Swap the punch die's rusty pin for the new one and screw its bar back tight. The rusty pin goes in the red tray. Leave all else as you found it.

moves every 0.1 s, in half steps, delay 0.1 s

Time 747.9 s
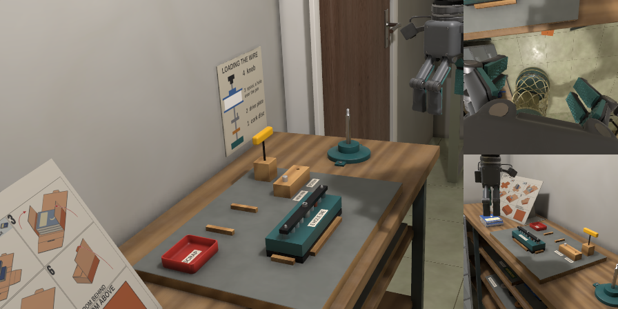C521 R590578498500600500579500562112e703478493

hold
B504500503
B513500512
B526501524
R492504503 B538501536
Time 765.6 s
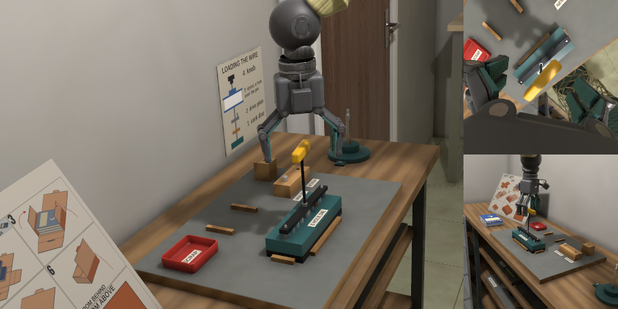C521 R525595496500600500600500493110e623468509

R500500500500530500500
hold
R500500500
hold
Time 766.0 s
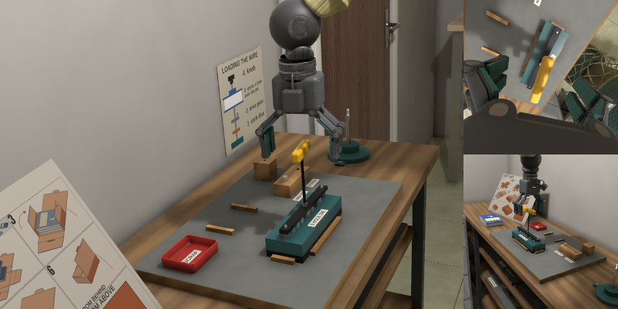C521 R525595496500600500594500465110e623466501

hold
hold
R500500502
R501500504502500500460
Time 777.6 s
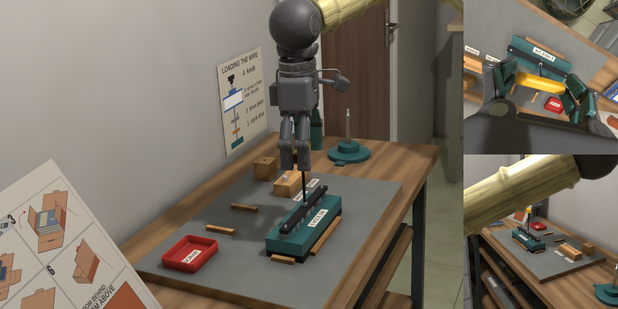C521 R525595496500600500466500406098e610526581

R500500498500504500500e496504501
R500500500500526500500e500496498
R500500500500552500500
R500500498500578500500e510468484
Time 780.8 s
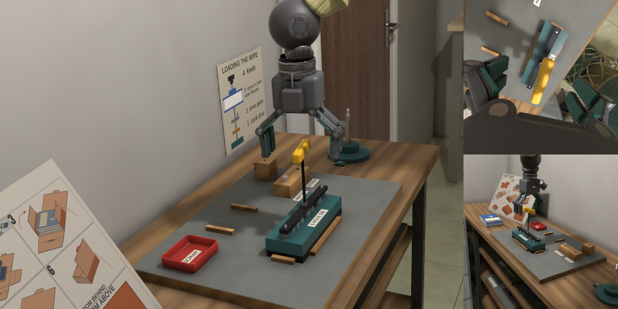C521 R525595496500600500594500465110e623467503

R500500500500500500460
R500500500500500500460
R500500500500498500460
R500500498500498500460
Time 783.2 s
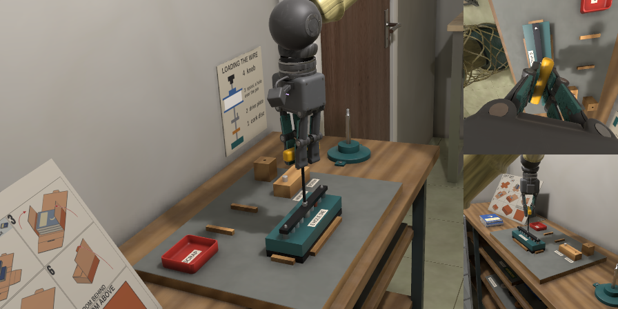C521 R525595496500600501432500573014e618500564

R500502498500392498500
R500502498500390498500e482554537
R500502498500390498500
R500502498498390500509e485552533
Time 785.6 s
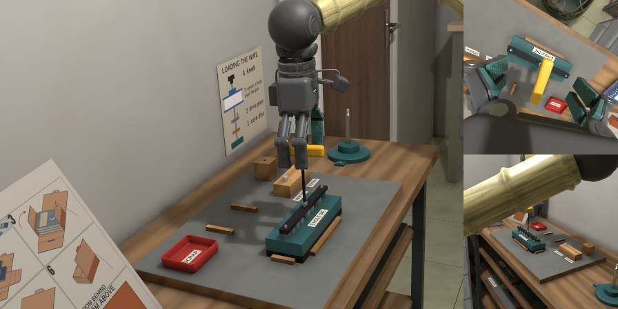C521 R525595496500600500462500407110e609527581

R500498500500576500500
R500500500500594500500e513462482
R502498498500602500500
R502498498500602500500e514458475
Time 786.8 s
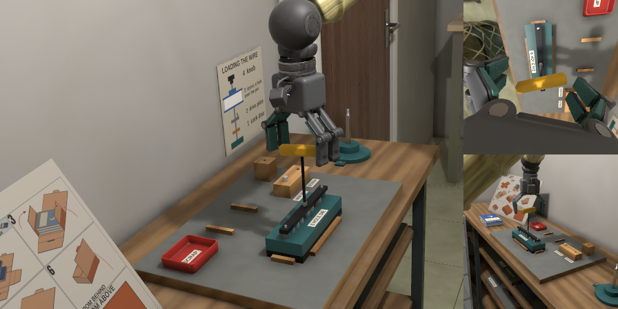C521 R525595496500600500444500583110e618500564

R500498500502602500500
R500498500502598500500e513450441
R500498498500580500500
R500500500500558500500
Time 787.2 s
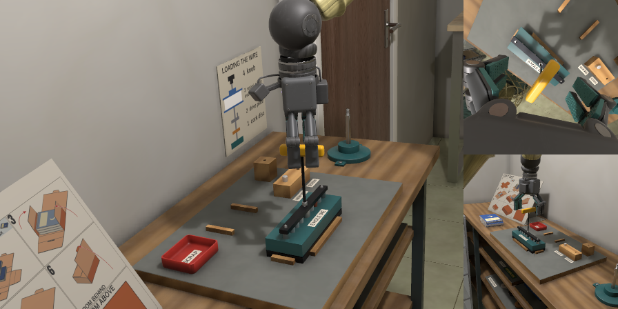C521 R525595496500600500515500599110e621488551

R500500502500530500500
hold
hold
R500500500500498500460
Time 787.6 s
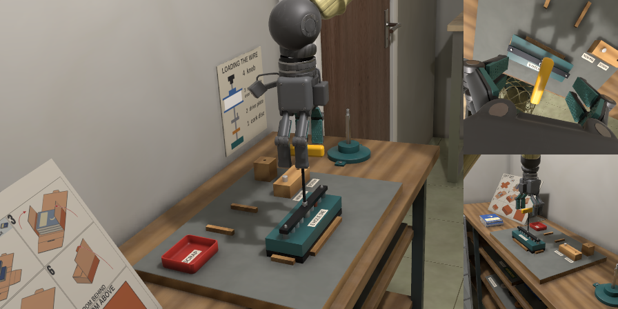C521 R525595496500600500534500594110e622484546

R500500498500500500460
R500498498500500500460
R500500500500500500460
R500500500500500500460
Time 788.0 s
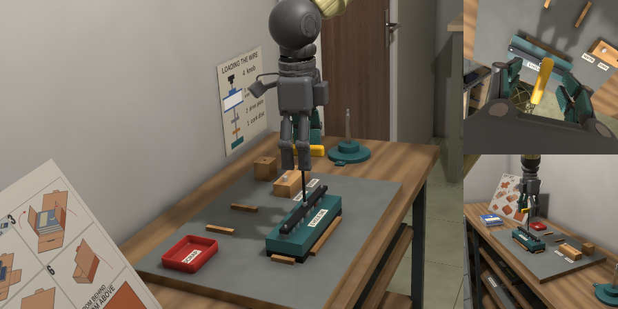C521 R525595496500600500534500594065e622484546

R500500500500500500460
R500498498500500500460
R500500500500500500479
hold
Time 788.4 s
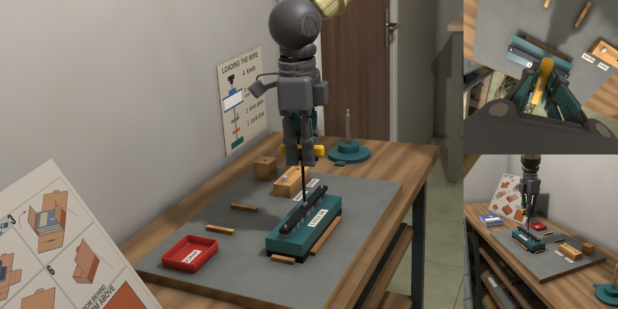C521 R525595496500600500534500594014e622484546

hold
R500500500500496500500
R500500500500474500500
R500502500500450500500e494528537
R500502500500426500500
R500502500500408500500e487550561
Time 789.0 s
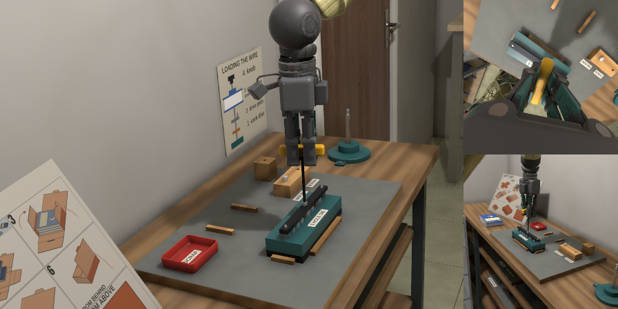C521 R525595496500600500516500599014e621487550

R500502500500402500500
R500502500500400500500e485556559
R500502500500400500500
R500502500500400500500e486554549
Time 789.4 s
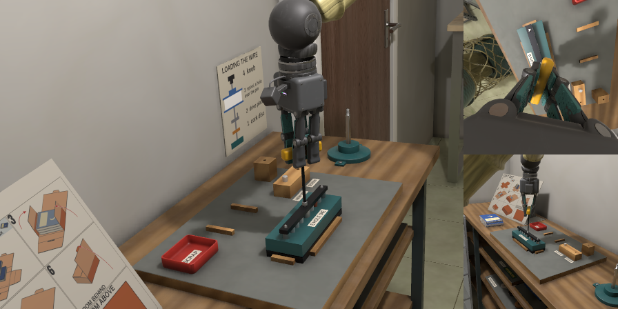C521 R525595496500600501447499585014e618498562

R500502500500400500500
R500502500500402498500e486552539
R500502500500402498500
R500502498500400500500e485550533
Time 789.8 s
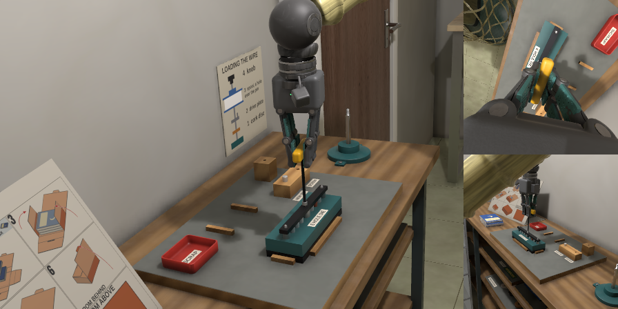C521 R525594496500600501403500526014e615509571

R500502498500400500500
R500502498498400498509e486546529
R500502498498400498500
R500502498500404500500e485544523
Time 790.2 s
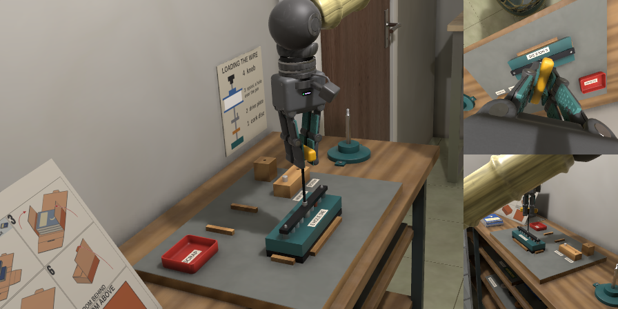C521 R525594496500600501412500452015e612518577

R502500498500418500500
R500500498500436500500
R500500498500458500500
R500500498500478500500e495514507
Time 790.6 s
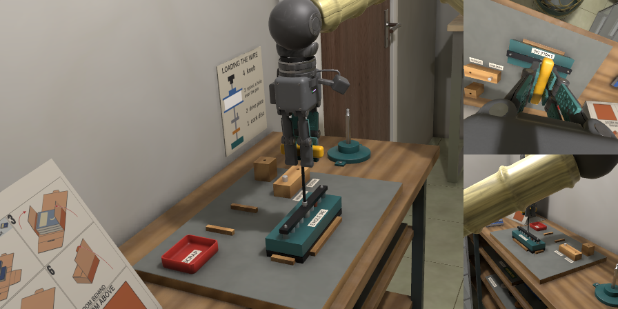C521 R525594496500600500456500410015e610526581

R500500498500490500500
R500500500500496500540
R500500500500500500540
R500500500500502500540
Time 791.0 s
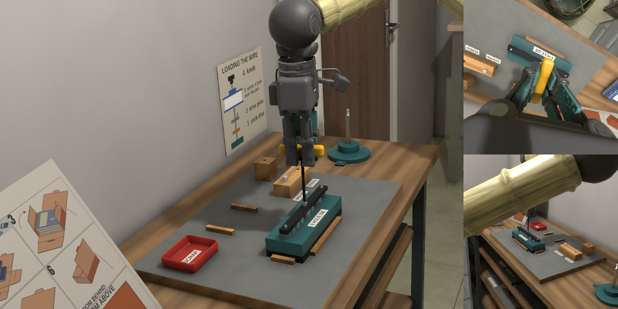C521 R525594496500600500466500406015e609527582

R500500500500500500540
R500500498500500500540
R500500498500500500540
R500500500500500500528
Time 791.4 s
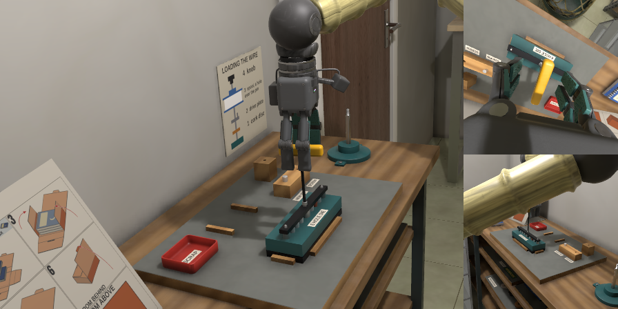C521 R525594496500600500466500406082e609527582

hold
R500500500500504500500
R500500498500526500500
R500498498500552500500
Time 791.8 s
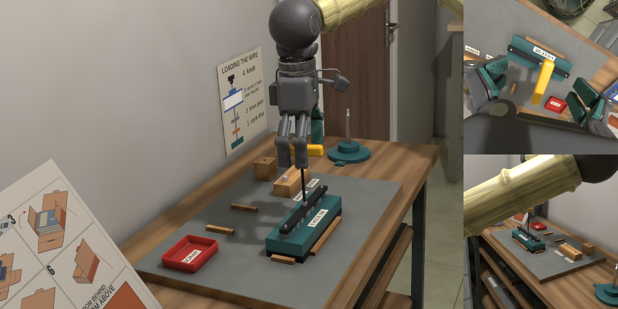C521 R525595496500600500465500406110e610527582

R502498498500578500500e510470486
R502500500500594500500
R500500500500600500500e513460478
R500498498500602500500
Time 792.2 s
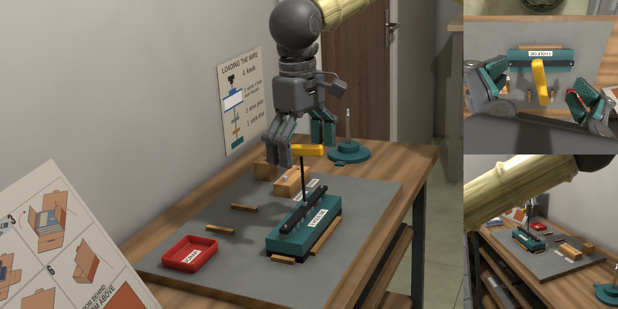C521 R525595496500600500422500438110e612521579

R500498498500602500500e514456473
R500498500500602500500
R500500500500602500500e513454470
R500498498500602500500
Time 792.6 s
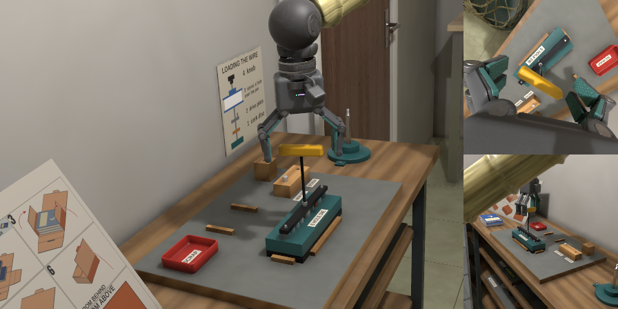C521 R525595496500600500401500511110e615511573

R500498498500602500500e514452461
R500498500500604500500
R500500500500602500500e515450455
R500498500500602500500
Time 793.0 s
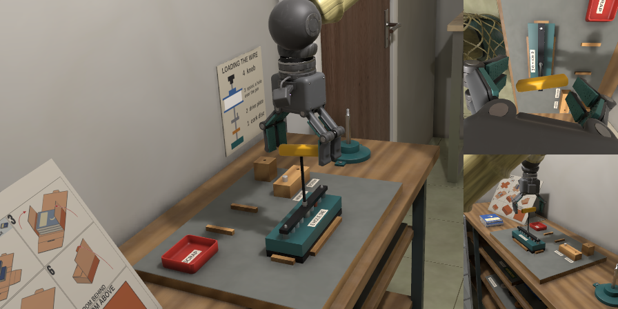C521 R525595496500600500437500578110e618500564

R500500500500602500500e513448445
R500498500500602500500
R500498498500602500500e512448435
R500498498500602500500
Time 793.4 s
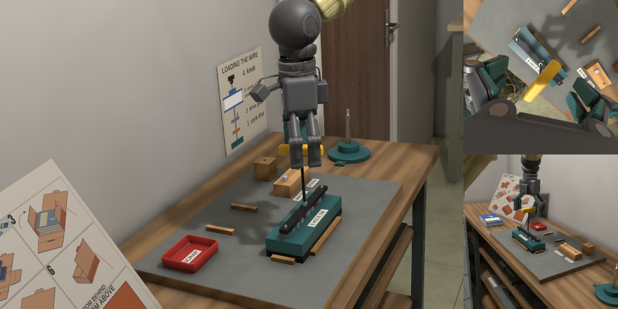C521 R525595496500600500510500600110e621488552

R500500500500602500500e510450423
R500498500500602500500
R500498500500602500500e508454412
R500498498500602500500e506458408
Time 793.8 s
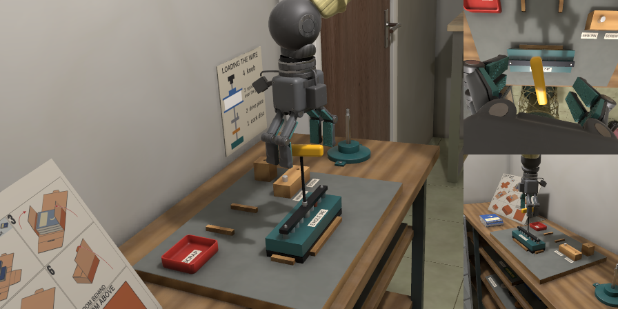C521 R525595496500600499577500564110e623477535

R500500498500600500500e503462404
R500500500500596500500e501468405
R500500500500580500500
R500498500500558500500e499486441
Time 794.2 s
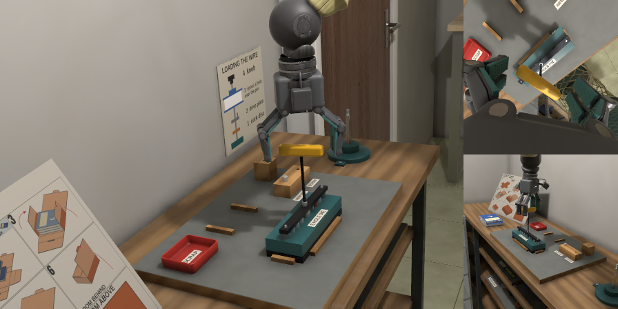C521 R525595496500600500600500493110e624469515

R500498500500530500500
hold
hold
hold
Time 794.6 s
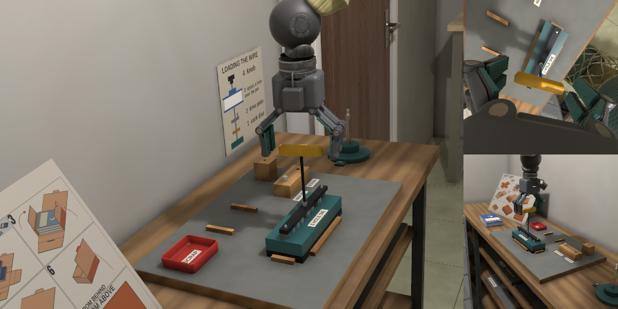C521 R525595496500600500594500466110e624467506

R500500498502500500460
R500500500500500500460
R500500500500500500460
R500500500500500500460
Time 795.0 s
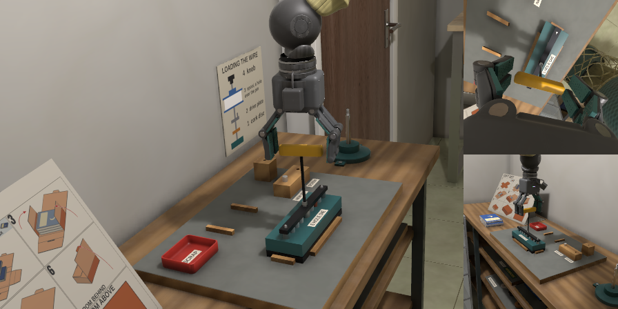C521 R525595496500600500594500466088e623467506

R500502500500500500490
R500502500500500500490
R500502500500496500490
R500502500500474500500
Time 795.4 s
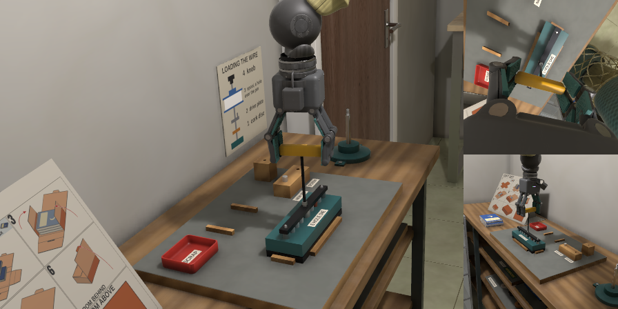C521 R525594496500600500594500466079e624467506

R500504500502448500500e499514555
R500504500500424500500
R500504500500408498500
R500504500500400498500e494540602
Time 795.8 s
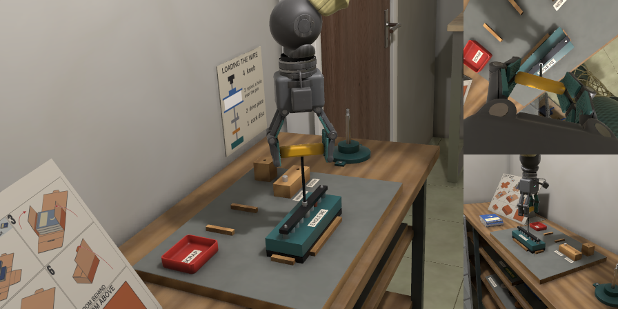C521 R525594496500600501600500510079e624469516

R500504498500398500500
R500504500498400500500e491548597
R500504500498400500500
R500504500500398498500e487554585
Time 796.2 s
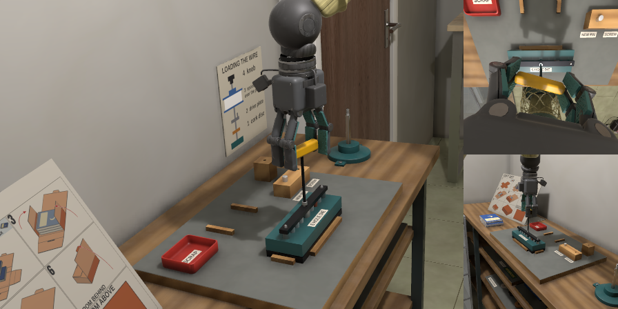C521 R525594496500600500566500575079e623478536

R500504498500398498500
R500504500500398500500e486558575
R502504500500398500500
R500504500500398500500e486558563
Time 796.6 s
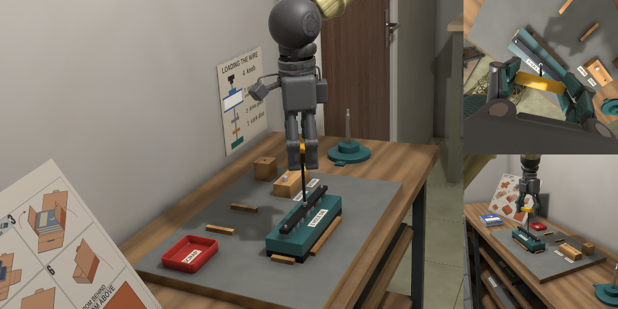C521 R525594496500600501495499600079e620489553

R500504500500398498500
R500504500500400498500e484556551
R500504500500400500500
R500504498500398500500e485554545
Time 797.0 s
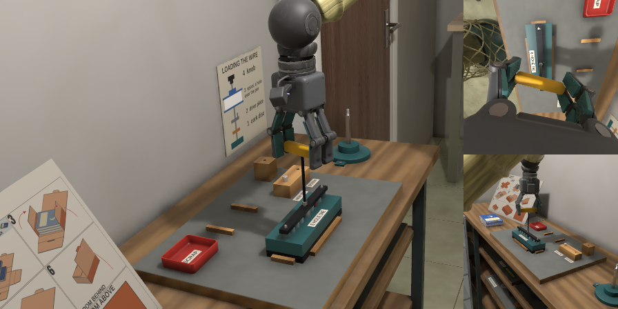C521 R525594496500600501428500570079e617501565

R500504498500398500500
R500504500500398500500e486552537
R500504500498398500500
R500504500498398500500e485550533
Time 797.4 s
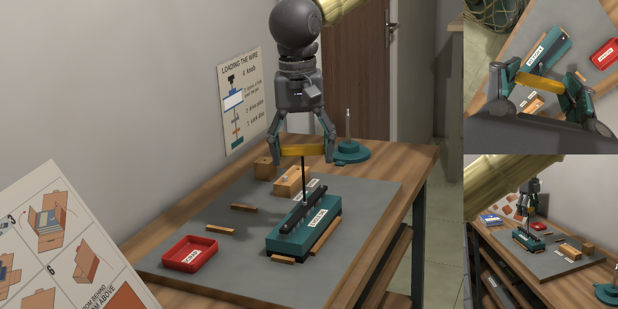C521 R525594496500600501400500500079e614511573

R502502498500402500500
R502502498500416500500e487540520
R502502500500434500500
R500502500500456500500
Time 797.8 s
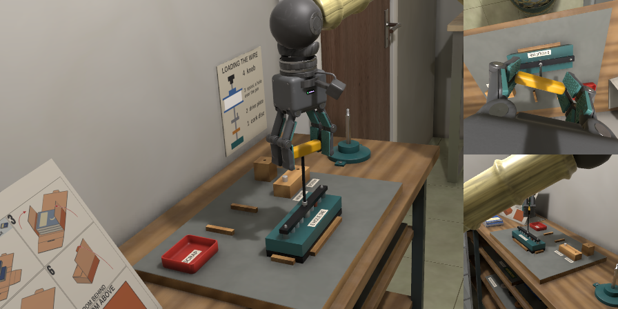C521 R526594496500600500422500438079e612520578

R500502500500476500500
R500502498500490500500
hold
hold
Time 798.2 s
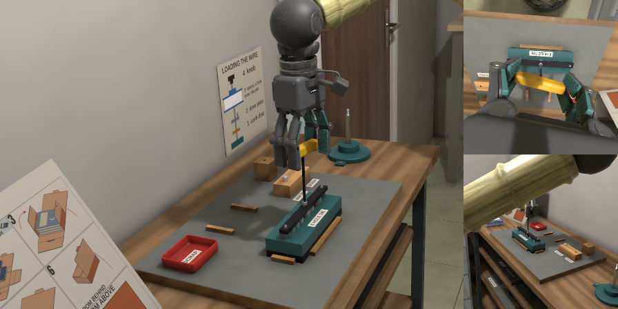C521 R526594496500600500433500426079e611523580

R498494502500502498500
R499484504500508498500
R496472515500516500500
R495468529500530502500e523488504
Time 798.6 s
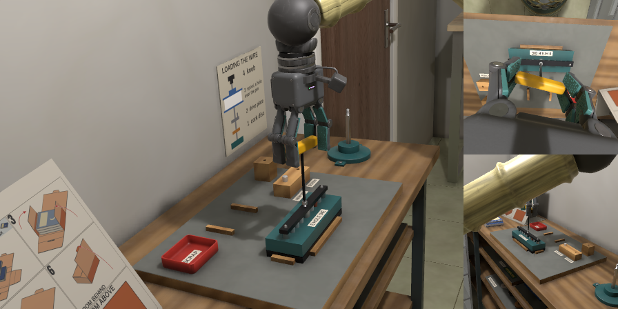C521 R525592497500600500430500429079e612522580

R490476552500558500500e530488507
R483490574500586500500e535486506
R481494582500598500500e539482504
R481494582502600500500e536480500
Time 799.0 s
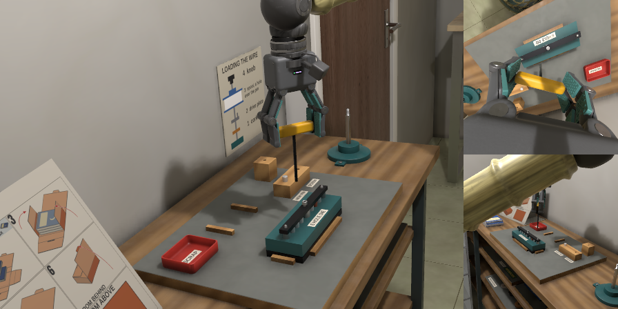C521 R523588509500600499404500472079e618519581

R481494582502602500500e532480499
R481498584502602500500e528482498
R481498586502602500500e526482496
R481500584502602500500e521482495
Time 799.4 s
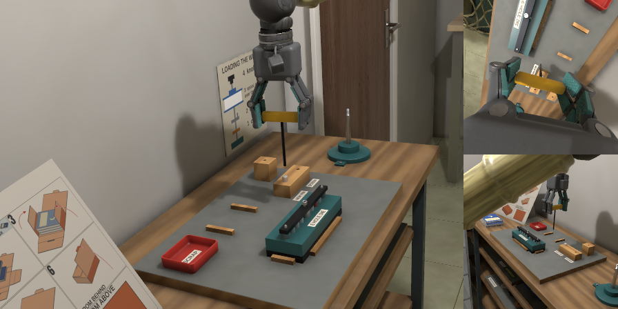C521 R519587528501600500411501547079e625516581

R481502582502602502500e517482493
R481504582502602502500e513482492
R481506584500602500500e506482489
R481508584500600500500e502482488
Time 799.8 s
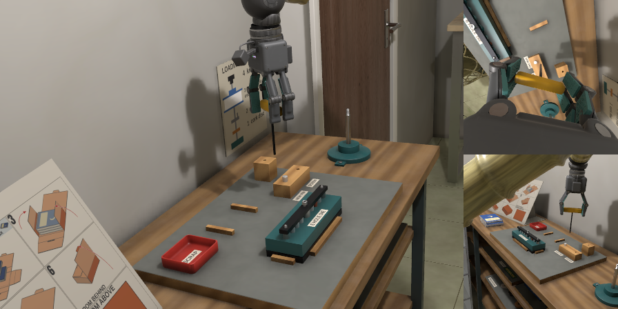C521 R514588547500600500470500595079e629512580

R482506580502596500500e498484486
R483506572502588500500e494486487
R488510551502564500500e494490491
R493512530502540500500
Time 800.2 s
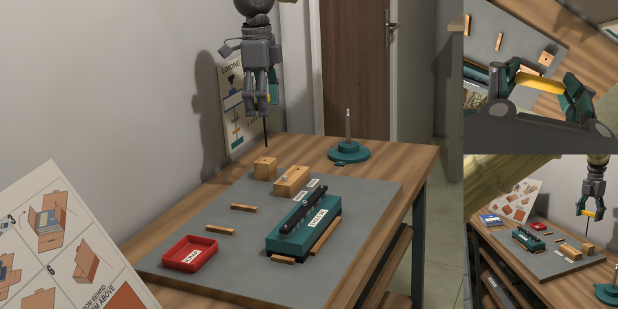C521 R511590564500600500537500593079e629509577

R496508513502518502500
R498500502500506502500
hold
hold
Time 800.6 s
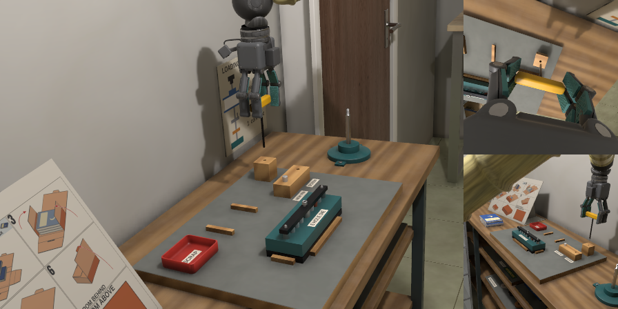C521 R510591566500600500549500587079e628508576

R500514498
R500526498
R498530498
R498524500
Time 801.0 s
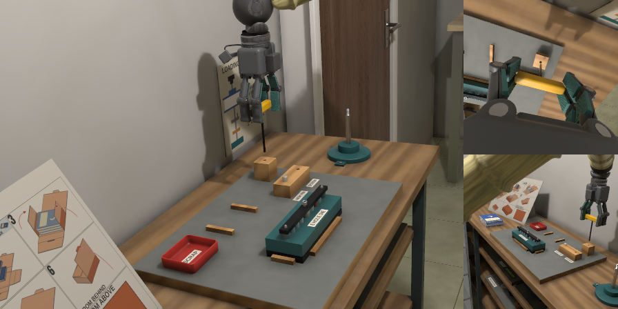C521 R510595566500600500549500587079e627509577

R500518498
R502512498
R500508498
R500506500
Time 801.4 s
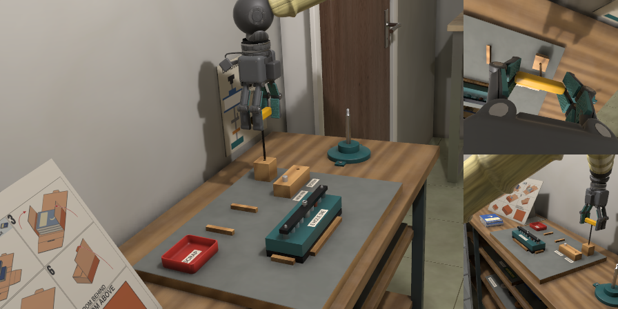C521 R510599566500600500549500587079e626510577

R500506500e501510506
R500506498
R500504498
hold
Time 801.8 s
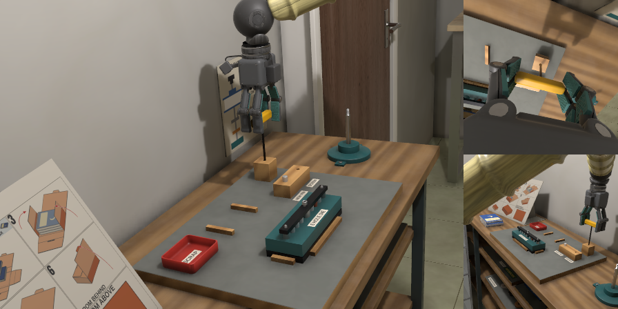C521 R510600566500600500549500587079e626511578

hold
hold
R500520500
R500540500
R500548500
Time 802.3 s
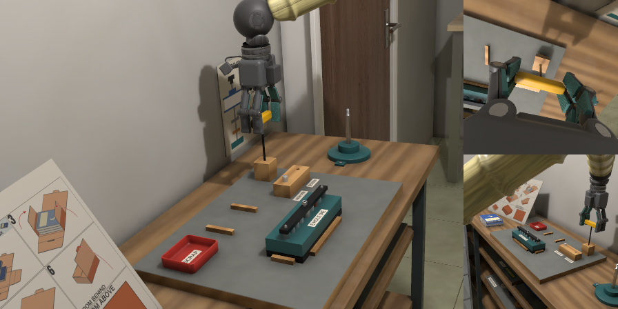C521 R510602566500600500549500587079e626512578

R500540500
R500524498
hold
R500500498
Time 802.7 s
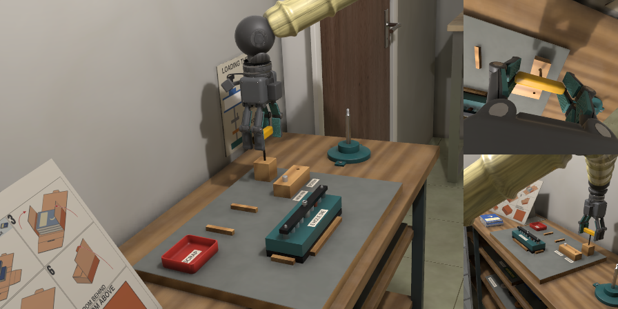C521 R510610566500600500549500587079e624514579

hold
R500500500500500500525
hold
hold
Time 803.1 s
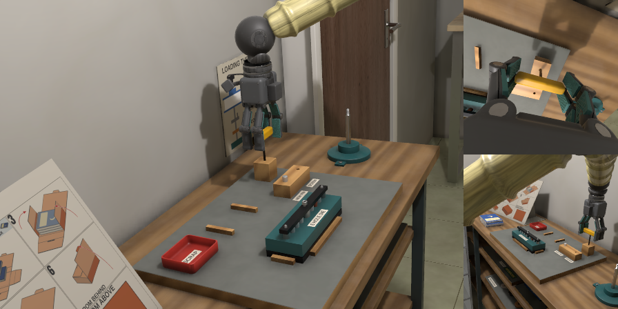C521 R510610566500600500549500587079e624514579

hold
R502496498
R500478498e509498503
R501460496500498500500
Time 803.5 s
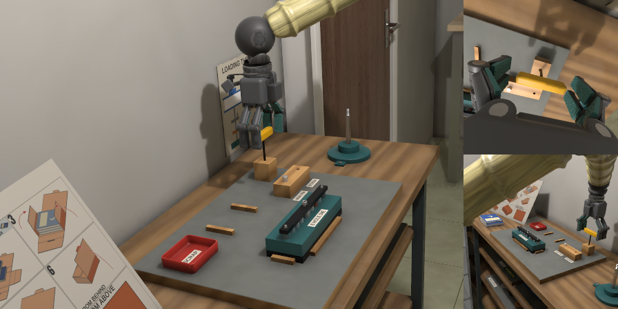C521 R510610566500600500549500587104e624514579

R507456479500486500500
R511464454500472500500
R515482429500454500500e506496499
R518498412500442500500e500502502
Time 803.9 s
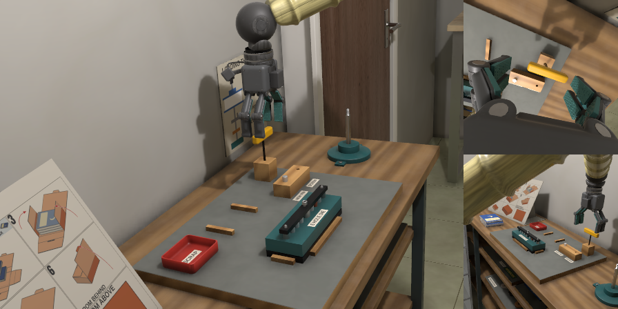C521 R511602561499600500539500592104e626511578

R521506403500438498500e494502501
R523506401500438498460e489502498
R523508401500438500460e487502496
R521510401500438500460e483504497
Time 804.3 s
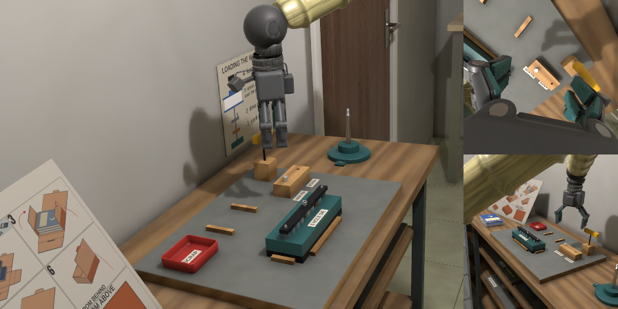C521 R516602541500600500495500600103e626511578

R521510403500438498460e477506496
R521512403498438498470
R521512401498438500500
R521510403498438500500e468504489
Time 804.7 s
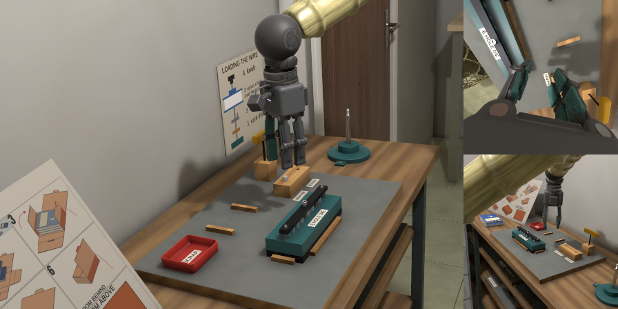C521 R520605520500600501450499586037e621512576

R520512408498440498500e462508490
R517514416500446498500e462508488
R511518444500464500500
R507520468498482500500
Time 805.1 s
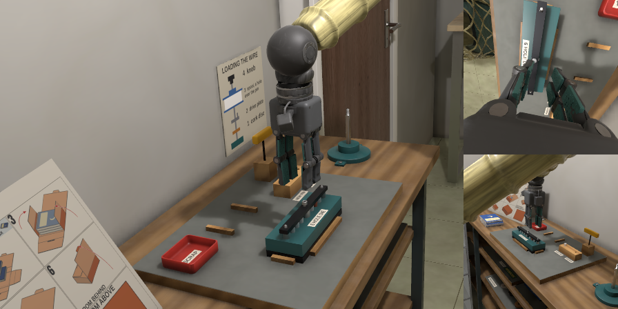C521 R525607500500600501417500556036e613512573

R502512489498494500500
R502506498
hold
hold
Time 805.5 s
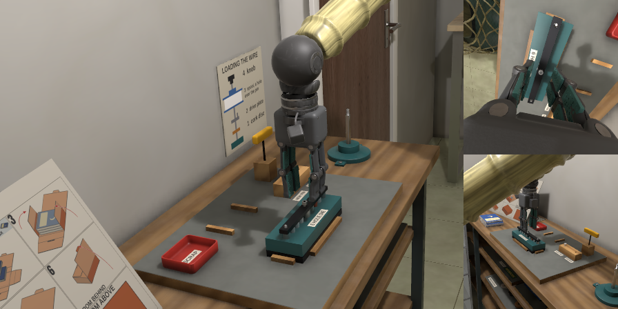C521 R526610496500600500413500549036e610513572

R498516500
R498534498
R497538496
R500530498e486514504
